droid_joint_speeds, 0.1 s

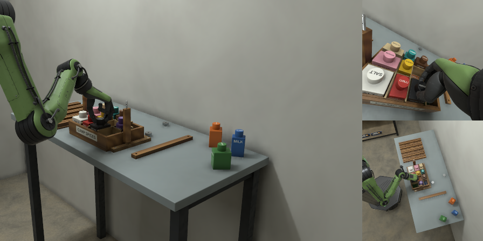R joints -9 27 132 -94 48, 397 -297 94, 1 0 -100, 81 -59 1, 23, tips 15 27 124, 23 65 125, 6 65 126, -10 43 55. Torso joints 797. Base. Camera -746 -1113 557, 87 37 -32, 40 -91 4

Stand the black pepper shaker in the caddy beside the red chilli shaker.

[0.00, 0.00, 0.00, 0.00, 0.00, 0.91, -0.005, -0.055, 0.010, 0.005, 0.036, 0.005, 0.000, 0.027, 0.007, 0.000, 0.000, 0.000, 0.000, 0.000, 0.000, 0.00]
